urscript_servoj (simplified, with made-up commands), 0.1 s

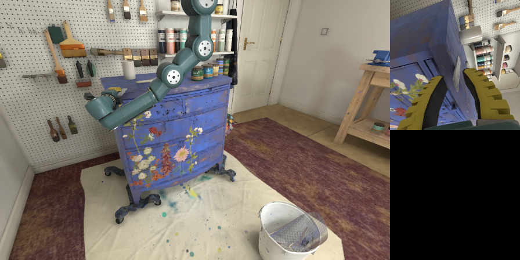R joints 4 -1 41 26 -75 -108 28, 296 -250 854, -44 -89 -10, -5 -9 99, 31. Torso joints 351. Base. Camera 401 667 1119, -44 -76 -47, -87 50 1
servoj([0.0674, -0.0228, 0.7243, 0.4502, -1.3105, -1.8762, 0.4810])
rq_move(169)
set_torso([0.351])
set_base([0.000, 0.000, 0.0000])

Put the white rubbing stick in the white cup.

servoj([0.1032, -0.0454, 0.7333, 0.4629, -1.3335, -1.8485, 0.4714])
rq_move(172)
